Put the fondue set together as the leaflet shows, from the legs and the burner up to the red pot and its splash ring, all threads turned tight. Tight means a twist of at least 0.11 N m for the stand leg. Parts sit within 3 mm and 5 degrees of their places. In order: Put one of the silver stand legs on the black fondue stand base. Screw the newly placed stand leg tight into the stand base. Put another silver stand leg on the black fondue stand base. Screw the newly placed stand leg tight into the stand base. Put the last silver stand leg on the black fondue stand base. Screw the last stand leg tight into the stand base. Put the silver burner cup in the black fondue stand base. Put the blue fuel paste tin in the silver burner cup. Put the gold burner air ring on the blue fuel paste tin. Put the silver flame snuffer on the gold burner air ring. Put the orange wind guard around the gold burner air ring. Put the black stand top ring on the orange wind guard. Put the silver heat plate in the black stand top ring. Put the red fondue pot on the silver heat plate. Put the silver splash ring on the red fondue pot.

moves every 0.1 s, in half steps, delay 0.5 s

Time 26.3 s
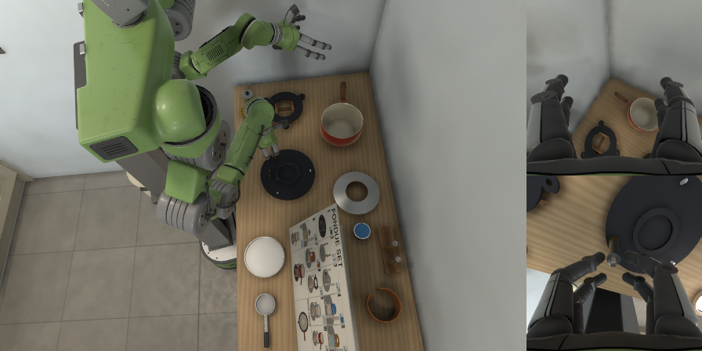C567 R472795399500600500551500414025t518480647i518521646m482520647r482480646e442727328 L515721458572558539548500412126t518574647i518426647m482426647r482574647e402720436

R502500500500476500500t500505500m500495500
Rt500505500i500495500m500495500r500505500
Rt500505500i500501500m500495500r500505500
Rt500505500i500501500m500495500r500505500
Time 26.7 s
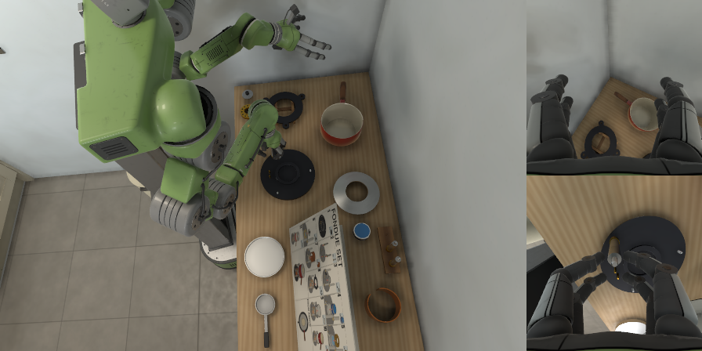C567 R475795396500600500599500483025t518480647i518521646m482520647r482480646e442724328 L515721458572558539548500412126t518574647i518426647m482426647r482574647e402720436

Rt500500499m500494500r500505500
R500500500t500499500m500494500r500505500
Rm500494500r500505500
Rr500505500
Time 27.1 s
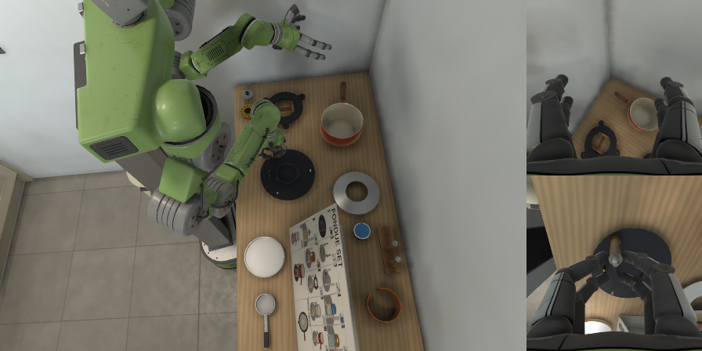C567 R476795396500600500599500513016t518486647i518518647m482515647r482485646e442723328 L515721458572558539548500412126t518574647i518426647m482426647r482574647e402720436

Rt500506498i500490497m500492496r500508497
Rt500519491i500473488m500475485r500524486
Rt500529483i500460476m500462472r500537473
Rt500531481i500457472m500460468r500540469
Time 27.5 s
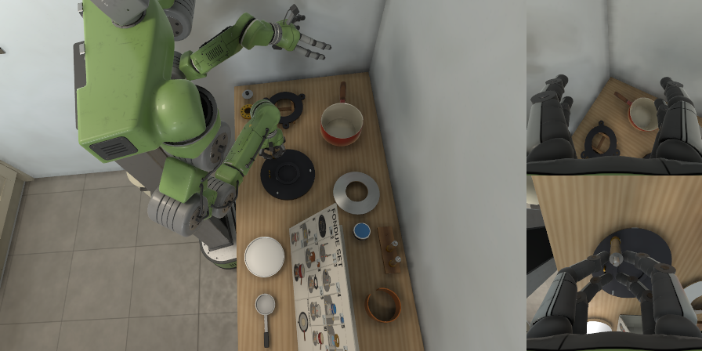C567 R476795396500600500599500513017t518487647i518519647m482509647r482490647e442723328 L515721458572558539548500412126t518574647i518426647m482426647r482574647e402720436

hold
hold
R492498502500548500500t500524487i500465480m500467477r500532478
R484498504500596500500t500518491i500473487m500475485r500525485
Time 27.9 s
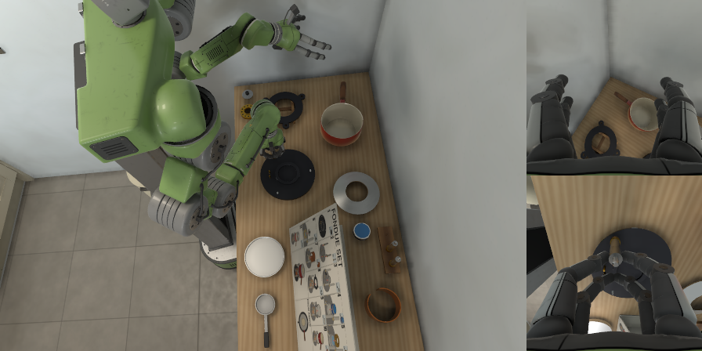C567 R476795396500600500599500513012t518488646i518516646m482505646r482494646e442723328 L515721458572558539548500412126t518574647i518426647m482426647r482574647e402720436

R484498506500616500500t500515493i500477490m500478488r500521488
R486498510500618500500t500519491i500473487m500474484r500525485
R488498512500618500500t500522488i500469483m500470480r500529481
R492498514500616500500t501526485i500465480m500466476r500533477
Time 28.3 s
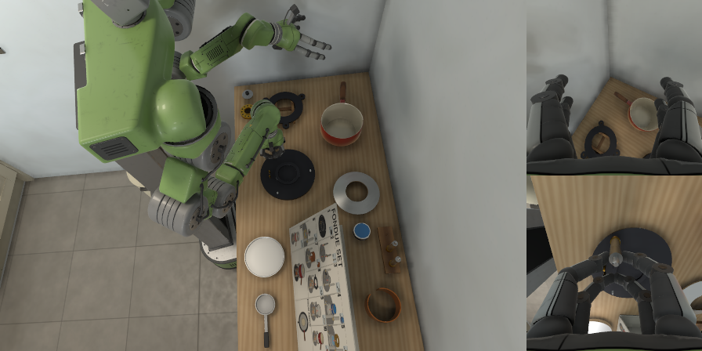C567 R476795396500600500599500513010t518489646i518516646m482504646r482495645e442723328 L515721458572558539548500412126t518574647i518426647m482426647r482574647e402720436

R496500516500618500500t501529483i500462476m500463472r500536473
R500500516500618498500t501531480i500459473m500460468r500539469
R504498514500618498500
R508498512500618500500r500539470
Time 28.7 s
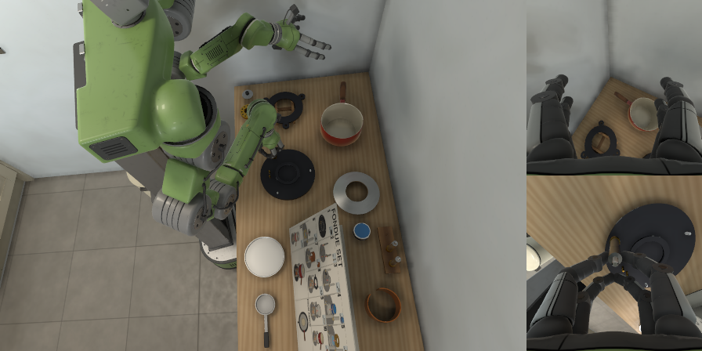C567 R473795397499600500579500439011t518488646i518515646m482504646r482494646e442726328 L515720458572558539548500412126t518574647i518426647m482426647r482574647e402720436

R512498510500618500500t500531481
R514498508498618500500
R516500504498618500500
R518500500498618500500
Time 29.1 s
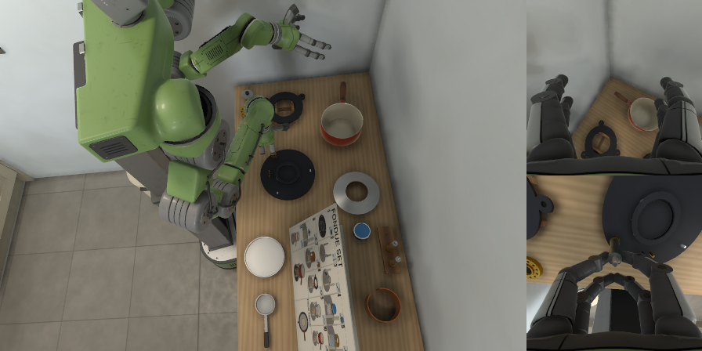C567 R471795401500600500505500400010t518488646i518515646m482504646r482495645e443730330 L515721458572558539548500412126t518574647i518426647m482426647r482574647e402720436

R518500494498620500500
R516500490498618500500
R516500488498618500500
R514500484498618500500
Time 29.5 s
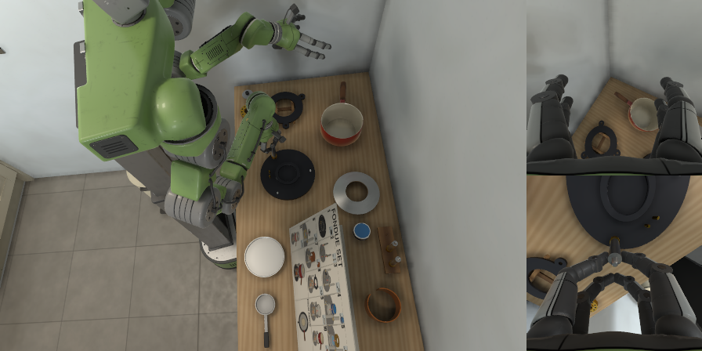C567 R473795405500600501427500432010t518488646i518514646m482504646r482495645e445733333 L515721458572558539548500412126t518574647i518426647m482426647r482574647e402720436

R510498480500618500500
R506498478500618500500e494500490
R502498476498618500500
R498500476498616502500
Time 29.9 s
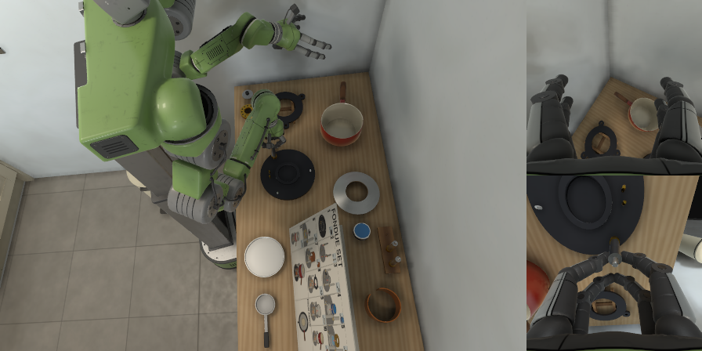C567 R477795406500600501401500512010t517488646i518515646m482504646r482495645e445736335 L515721458572558539548500412126t518574647i518426647m482426647r482574647e402720436

R494500476500618502500
R490498478500618502500
R486498480500618502500t501530481i499459473
R484498484500608500500t501524487i499467481m500468478r500531479
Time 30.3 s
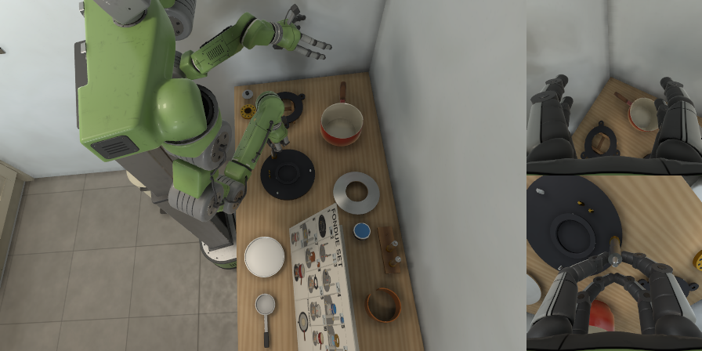C567 R481795404501600501446500584010t518489646i518515646m482504646r482495645e445738335 L515721458572558539548500412126t518574647i518426647m482426647r482574647e402720436

R488498492500568500500t500508496i500488495m500488494r500512494
R492498498500526502500t500499500i500500501m500501500r500499500
Rt500499500i500501500
Rt500499500i500501500m500501500r500499500
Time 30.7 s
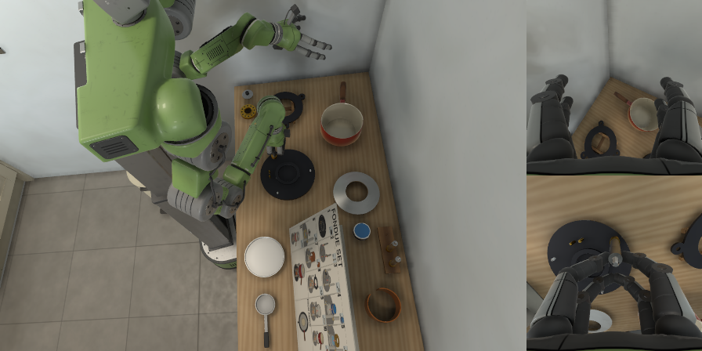C567 R481795399501600500530500595010t518489646i518515646m482504646r482495645e443739332 L515721458572558539548500412126t518574647i518426647m482426647r482574647e402720436

Rt500498499i500501499m500501499r500499499
Rt500495500i500504500m500506500r500494500
R500500498t500492500i500508499m500513500r500489500
Rt501495501i500506500r500489501
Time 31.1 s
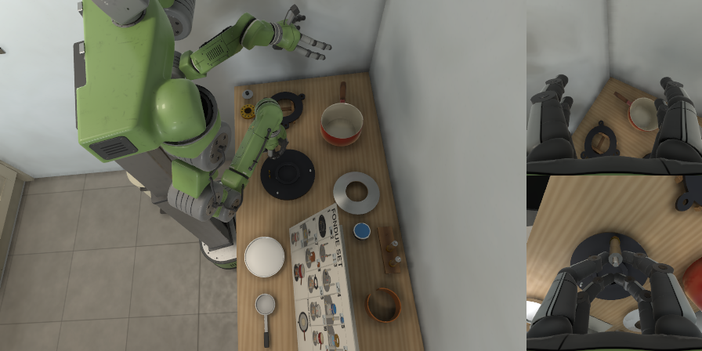C567 R479795397500600500574500567013t518488646i518516647m482505646r482493646e442740330 L515721458572558539548500412126t518574647i518426647m482426647r482574647e402720436

Ri500502500
R500500500500492500500i500498500m500504500
R504500504500452500500i500496500
R508500510500408500500
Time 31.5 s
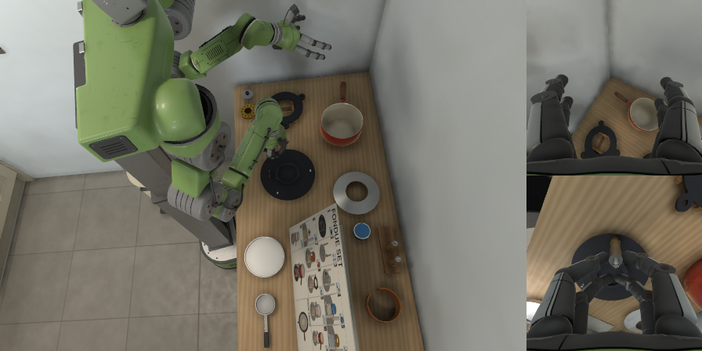C567 R479795397500600500574500567021t518483646i518520647m482509646r482489646e442740330 L515721458572558539548500412126t518574647i518426647m482426647r482574647e402720436

R508500516500388500500
R504498518500384500500
R500498518500384500500
R496500516500384500500
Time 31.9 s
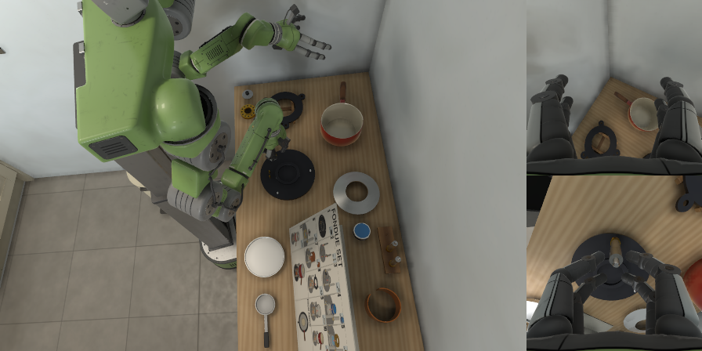C567 R479795397500600500572500569029t519479647i518524647m482519646r482480646e442740330 L515721458572558539548500412126t518574647i518426647m482426647r482574647e402720436

R494500516500384500500
R490500514502384500500
R486498512502384500500
R484498508500384500500
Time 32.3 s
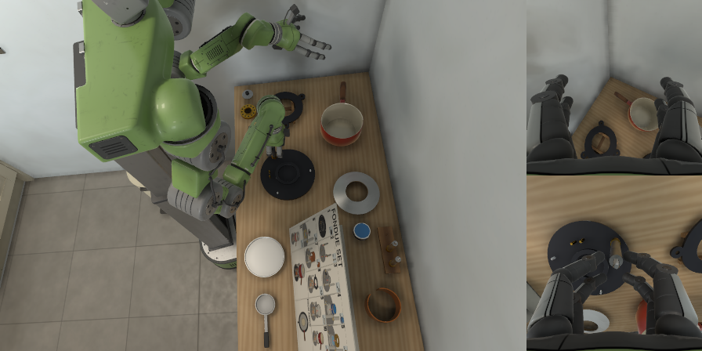C567 R481795400500600500505500600025t519479647i518521646m482520646r482480646e444739333 L515721458572558539548500412126t518574647i518426647m482426647r482574647e402720436

R482500504500384500500e500484496 Le500502500
R482500500500384500500
R482500498502386500500
R482498494502384500500
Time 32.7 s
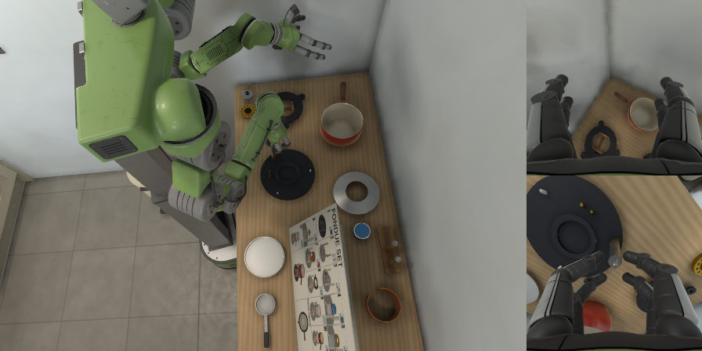C567 R479795404500600500427500568025t519479647i518521646m482520646r482480646e445737335 L515721458572558539548500412126t518574647i518426647m482426647r482574647e402720436

R482498490500384500500
R486500486500384500500
R490500484500386500500
R494500482500384500500
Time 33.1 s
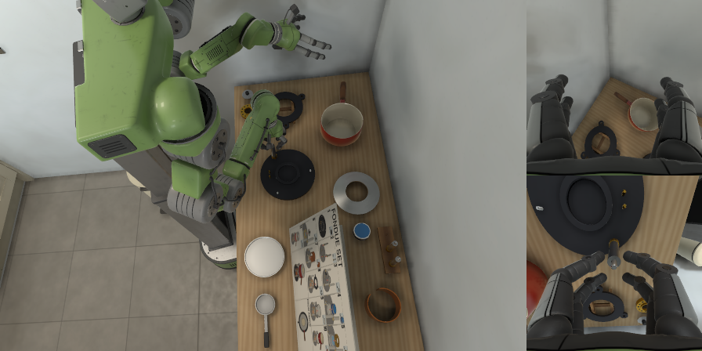C567 R476795405500600500401500488025t519479647i518521646m482520646r482480646e445735335 L515720458572558539548500412126t518574647i518426647m482426647r482574647e402720436

R496500482500384500500
R500500482500386500500
R504498482500384500500
R508498484500384500500
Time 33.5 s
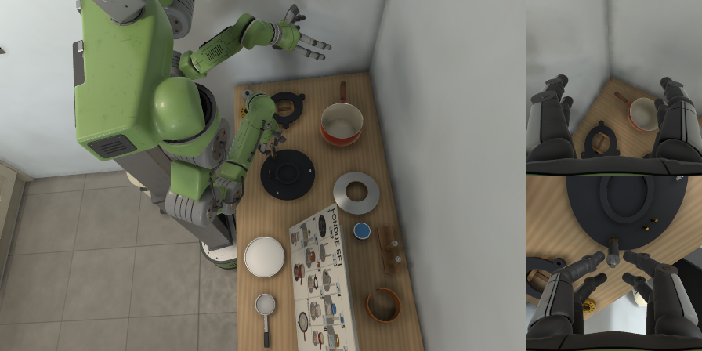C567 R472795404500600500445500417025t519479647i518521646m482520646r482480646e444733332 L515721458572558539548500412126t518574647i518426647m482426647r482574647e402720436

R512500486500384500500
R514500488500384500500
R516500492500384500500
R516500496500392500500t500504499i500497500m500498500r500503500
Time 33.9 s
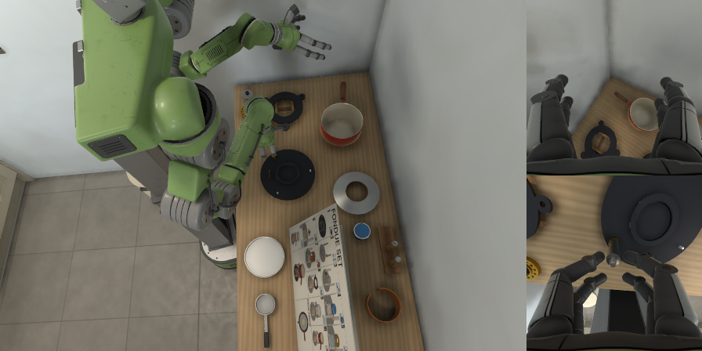C567 R472795400500600500527500404025t519479647i518521646m482520646r482480646e443730329 L515721458572558539548500412126t518574647i518426647m482426647r482574647e402720436

R510498498500432500500t500506499i500495500m500496500r500505500
R502498498500476500500t500505500
R500500500500496500500t500504500i500495500m500496500r500505500
Rt500504500i500500499m500496500r500505500
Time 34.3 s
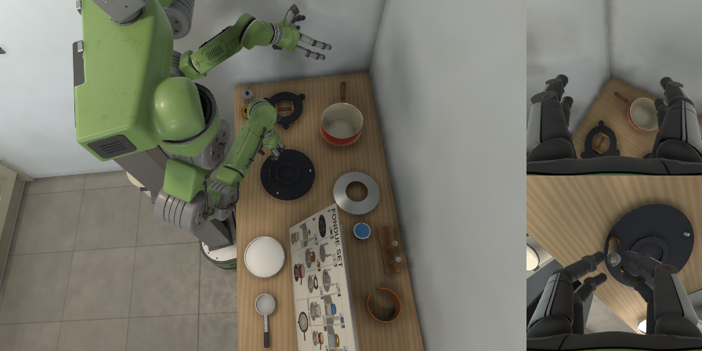C567 R474795397500600500591500459025t519479647i518521646m482520646r482480646e442727327 L515721458572558539548500412126t518574647i518426647m482426647r482574647e402720436

Rt500505500i500501500m500496500r500505500
Rt500499500i500501500m500496500r500505500
Rt500499500m500496500r500505500
Rm500496500r500505500
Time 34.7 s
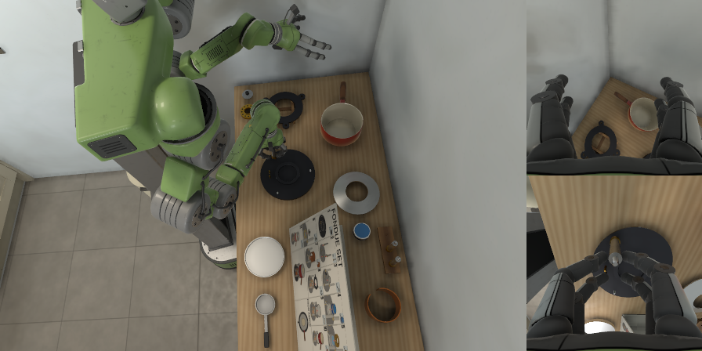C567 R476795396500600500600500510017t519484646i518518647m482517646r482484647e442726328 L515721458572558539548500412126t518574647i518426647m482426647r482574647e402720436

Rm500496500r500505500
Rm500496500
Rm500496500
Rt500501499i500498499m500499499
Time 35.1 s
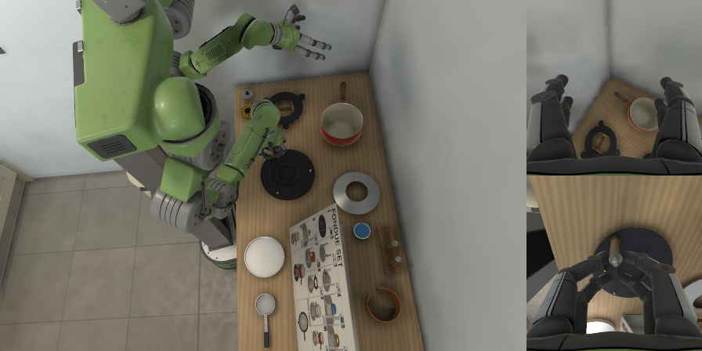C567 R476795396500600500600500510016t519487647i518519647m482513646r482489647e442726328 L515721458572558539548500412126t518574647i518426647m482426647r482574647e402720436

Rt500513494i500481492m500483491r500518490
Rt500524488i500466482m500468480r500533478
Rt500531481i500457472m500460469r500541466
Rt500530482i500458473m500461470r500540468e498488498
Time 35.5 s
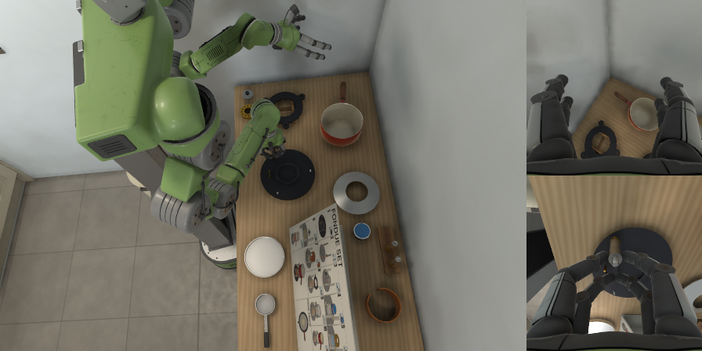C567 R476795396500600500600500510017t519486647i518518647m482509647r482494647e442726328 L515721458572558539548500412126t518574647i518426647m482426647r482574647e402720436

Rt500529482i500459473
hold
hold
R492498500500548500500
R484498502500598500500
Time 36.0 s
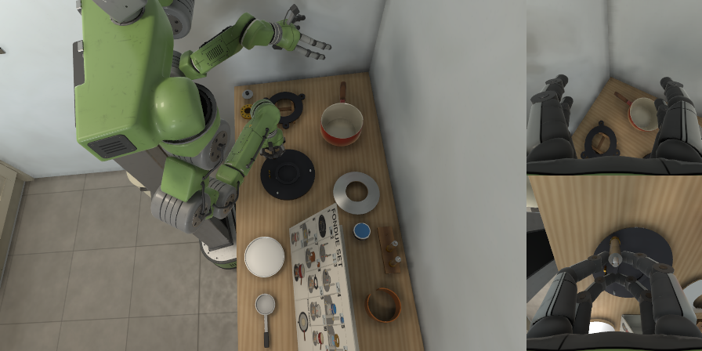C567 R476795396500600500600500510011t519489645i518515646m482506645r482497646e442725328 L515721458572558539548500412126t518574647i518426647m482426647r482574647e402720436

R482498506500616500500
R486498508500616500500
R488498510500616500500
R492498514500618500500
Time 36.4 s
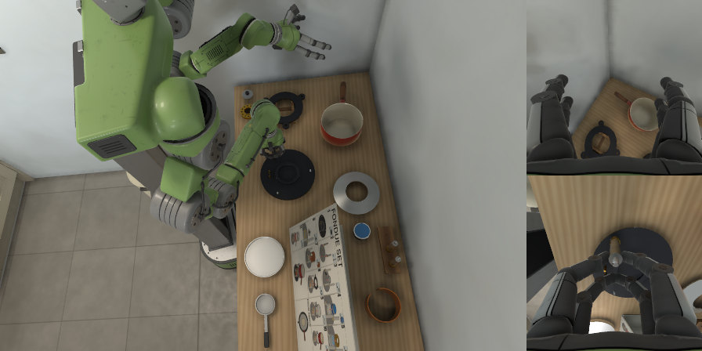C567 R476795396500600500600500505010t519489645i518515646m482506645r482497646e442725328 L515721458572558539548500412126t518574647i518426647m482426647r482574647e402720436

R496498514500618500500
R498498514500618498500
R502500514500618498500
R506498512500618500500
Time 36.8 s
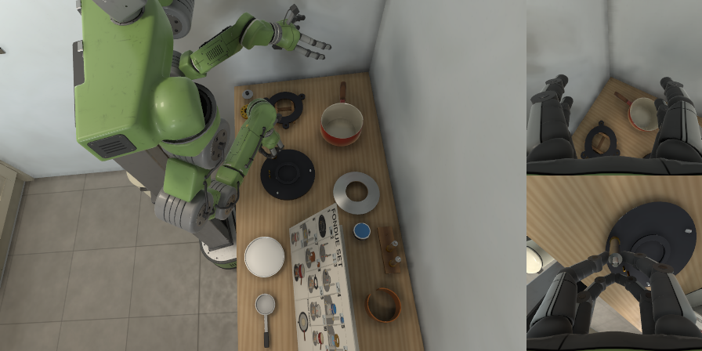C567 R473795398499600500577500437010t519489645i518515646m482506645r482497646e442728328 L515721458572558539548500412126t518574647i518426647m482426647r482574647e402720436

R510498510500618500500
R512498508500618500500
R514498504500618500500
R516500500498618500500
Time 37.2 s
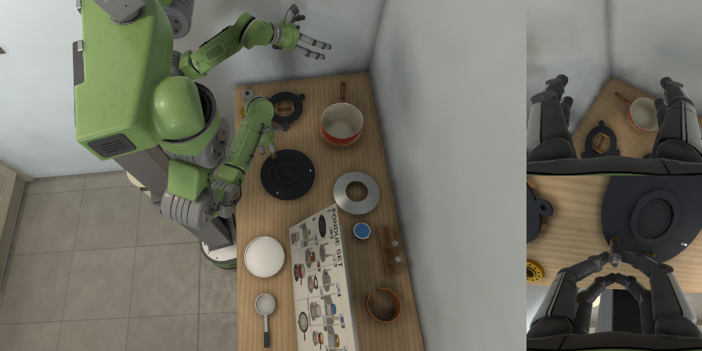C567 R471795402500600500501500400010t519488646i518515646m482506645r482497646e443731330 L515721458572558539548500412126t518574647i518426647m482426647r482574647e402720436

R516500496498618500500
R516498492500618500500
R514498488500618500500
R512498486498616500500
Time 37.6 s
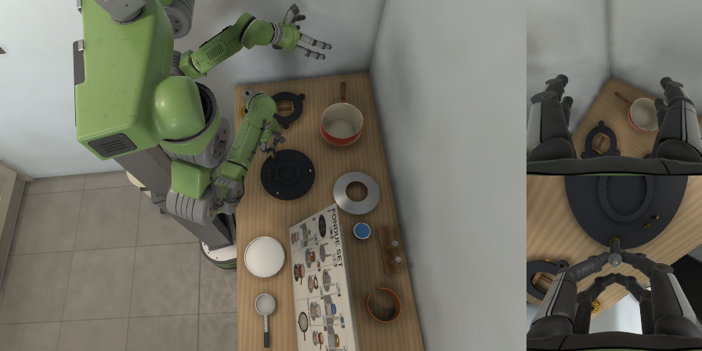C567 R473795405500600501425500434010t518488646i518515646m482506645r482497646e445734333 L515721458572558539548500412126t518574647i518426647m482426647r482574647e402720436

R510500482498616502500
R506498480500618502500
R504498478500618500500
R500498478498616500500
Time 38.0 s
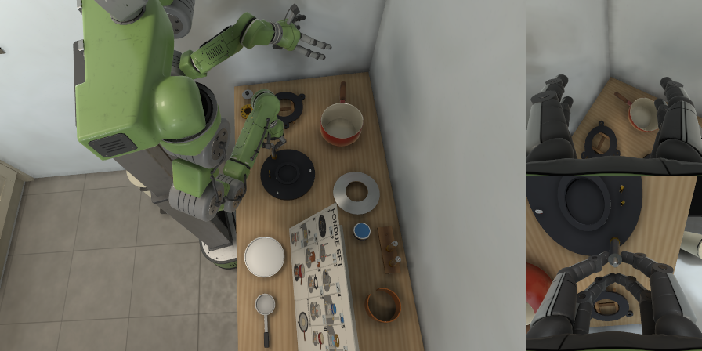C567 R477795406500600501401500516010t518489645i518515646m482506645r482497646e445736335 L515721458572558539548500412126t518574647i518426647m482426647r482574647e402720436

R494498478498616500500
R492498478500618500500
R488498480500618502500
R486498484500608502500t500523488i500467482m500469480r500532478
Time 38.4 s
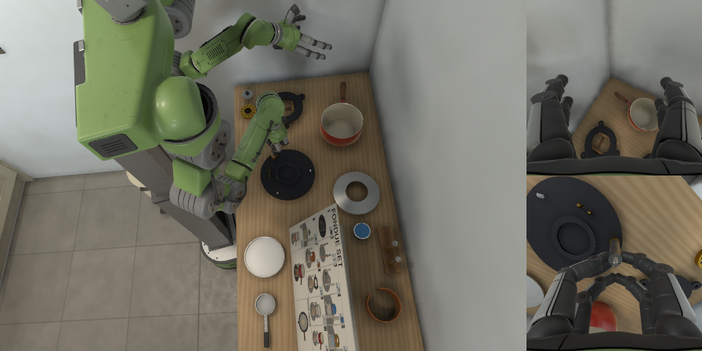C567 R481795403500600501449500586010t518489645i518515646m482506645r482497646e445738335 L515721458572558539548500412126t518574647i518426647m482426647r482574647e402720436

R490498490500568500500t500508497i500488496m500488495r500512495
R494498496500524500500t500499500i500500501m500501500r500499500
Rt500499500i500501500
Rt500498499i500501499m500501499r500499499
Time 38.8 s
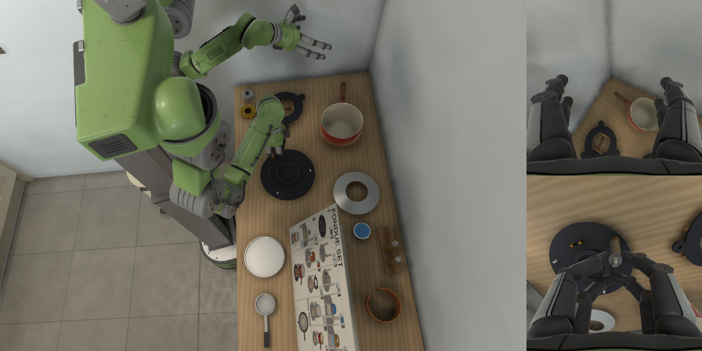C567 R481795399501600500534500594010t518489645i518515646m482506645r482497646e443740332 L515721458572558539548500412126t518574647i518426647m482426647r482574647e402720436

Rt500498499i500501499m500501499r500499499
Rt500494500i500504499m500507500r500494500
Rt500494501i500507500m500511501r500487500
Rt500496501
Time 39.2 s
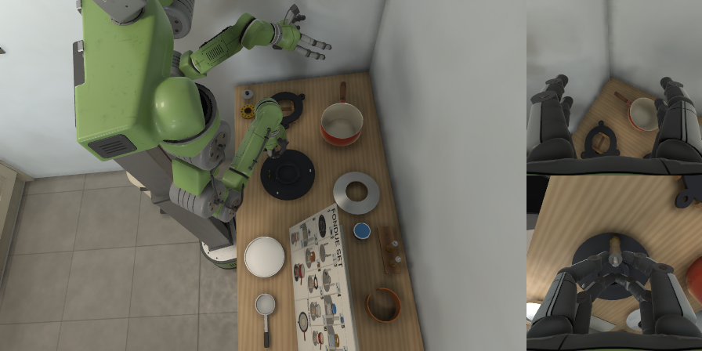C567 R479795397500600500576500565013t518488646i518517647m482507646r482495647e442741330 L515721458572558539548500412126t518574647i518426647m482426647r482574647e402720436

Ri500502501r500491501
R500500500500494500500i500498501m500503501
R504500504500456500500t500499500i500496500m500502500
R508500510500416500500r500499500
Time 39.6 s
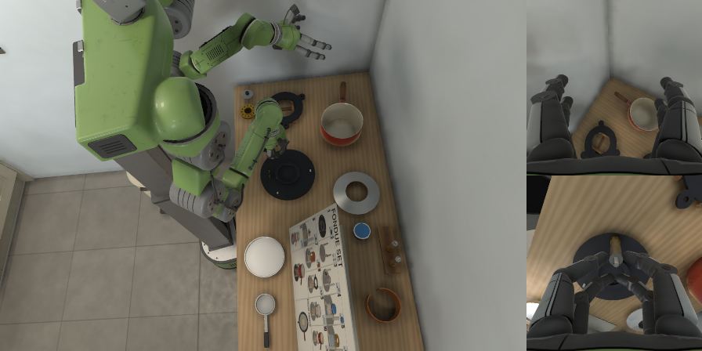C567 R479795397500600500576500565022t518483645i518520646m482512645r482491646e442741330 L515721458572558539548500412126t518574647i518426647m482426647r482574647e402720436

R508500514500396500500
R506498516500394500500
R504498516500392500500
R500500516500392500500
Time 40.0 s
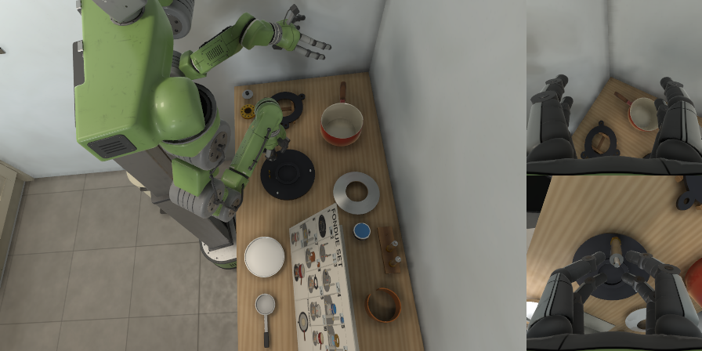C567 R479795397500600500572500570027t518480646i518523647m482520647r482480647e442741330 L515721458572558539548500412126t518574647i518426647m482426647r482574647e402720436

R494500514502394500500
R492498514502394500500
R490500512500392500500
R488498510500392500500
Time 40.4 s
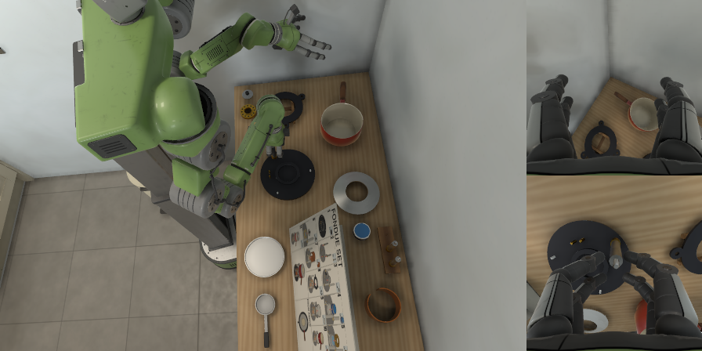C567 R481795400500600499504501600026t518479646i518521646m482521646r482480647e444740333 L515721458572558539548500412126t518574647i518426647m482426647r482574647e402720436

R484498508500394500500
R482500504500394500500
R482500502500392500500
R484500498500392500500
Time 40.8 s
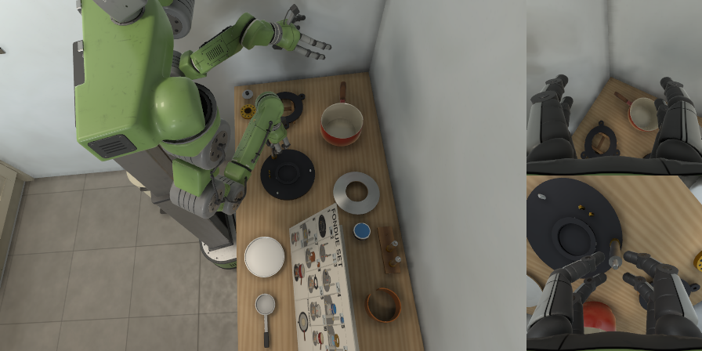C567 R480795404500600500431500572026t518479646i518521646m482521646r482480647e445739335 L515721458572558539548500412126t518574647i518426647m482426647r482574647e402720436

R484500494500394500500
R484498492502400500500t500502500i500498500m500498500r500503500
R490498494502438500500t500504500i500495500m500496500r500505500
R498500498500478500500m500496500r500505500
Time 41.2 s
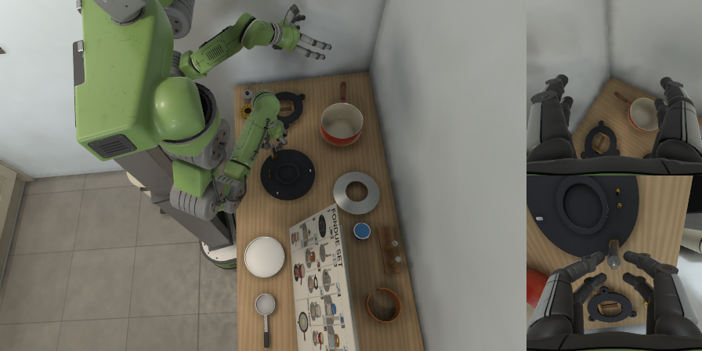C567 R476795405500600500400500490026t518479646i518521646m482521646r482480647e445737335 L515721458572558539548500412126t518574647i518426647m482426647r482574647e402720436

Rt500504500i500495500m500496500r500505500
Rt500504500i500495500m500496500r500505500
Rt500499500i500495500m500496500r500505500
Ri500501500m500496500r500505500
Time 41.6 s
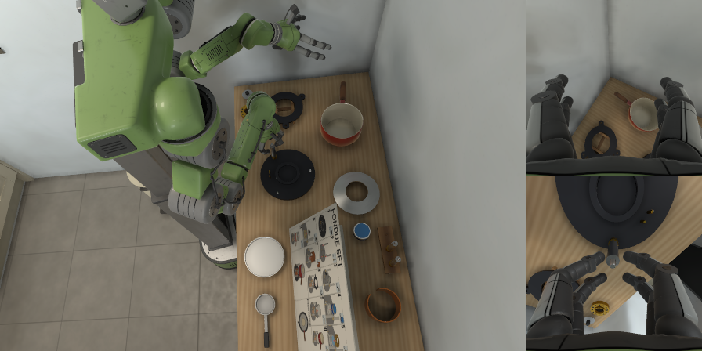C567 R473795404500600501426500433024t518480646i518520646m482520646r482481647e445736333 L515721458572558539548500412126t518574647i518426647m482426647r482574647e402720436

Ri500501500m500496500r500506500
Rm500496500r500506500
Rm500496500r500505500
Rm500495500
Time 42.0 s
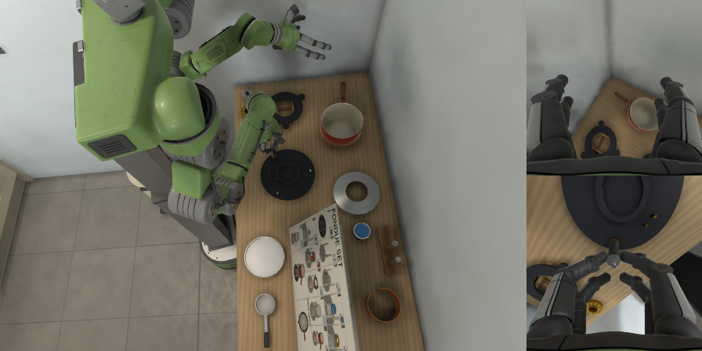C567 R473795404500600500429500430015t518484647i518515647m482515646r482487647e445735333 L515721458572558539548500412126t518574647i518426647m482426647r482574647e402720436

Rm500495500
Rm500495500
Rt500511496i500482493m500484492r500518491
Rt500502500i500497500m500497499r500502499
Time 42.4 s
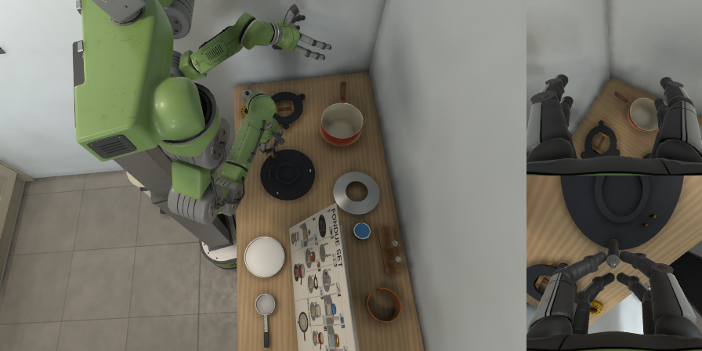C567 R473795404500600500429500430017t518482646i518516647m482510646r482493647e445735333 L515721458572558539548500412126t518574647i518426647m482426647r482574647e402720436

Rt500502500i500495499m500493498r500507497
Rt500514494i500479489m500476487r500524486
Rt500526486i500463476m500462473r500538472
Rt500529483i500459471m500458466r500543465
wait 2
R506498502500546500500t500528484i500459472
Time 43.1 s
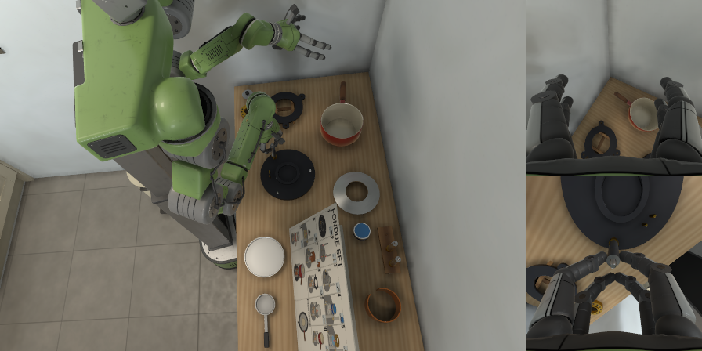C567 R473795404500600500428500430014t518484646i518514647m482507647r482495647e445735333 L515721458572558539548500412126t518574647i518426647m482426647r482574647e402720436

R512498506500594500500
R516498504500614500500
R518498500500616500500
R518498496500614500500
R518498492500612500500
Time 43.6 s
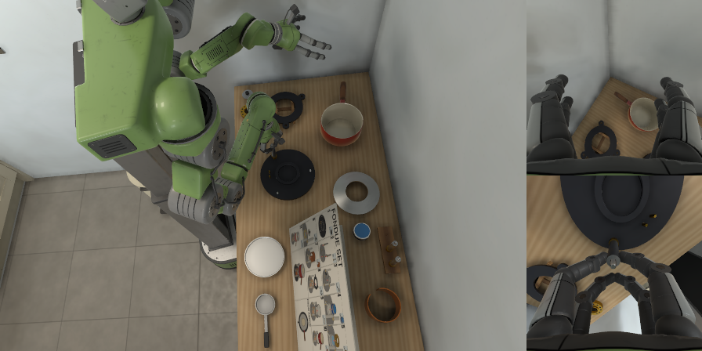C567 R473796404500600500426500433011t518486645i518512646m482505646r482496646e445735333 L515721458572558539548500412126t518574647i518426647m482426647r482574647e402720436

R514498490498596500500
R510498488498578498500
R508498488500568498500
R508498488500566500500
